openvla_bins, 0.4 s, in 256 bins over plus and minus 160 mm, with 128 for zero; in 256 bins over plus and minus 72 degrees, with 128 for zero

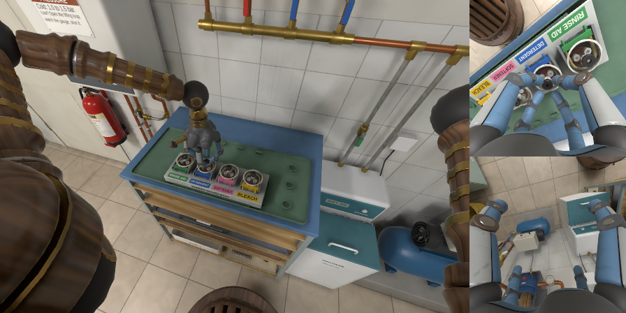R 821 181 438, 0 66 75, -25 -73 64, 195, tips 0 -110 179, 109 0 179, 0 109 179, -109 0 179. L -118 6 791, 0 66 75, -99 -8 7, 32, tips 0 26 179, 25 0 179, 0 -26 179, -25 0 179. Base. Camera 709, 0 -66 -75

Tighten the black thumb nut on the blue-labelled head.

128 128 128 128 128 128 255 128 128 128 128 128 128 128 128 128 128 128 128 128 134 135 128 128 128 42 128 128 128 128 128 128 128 128 128 128 128 128 128 128 128
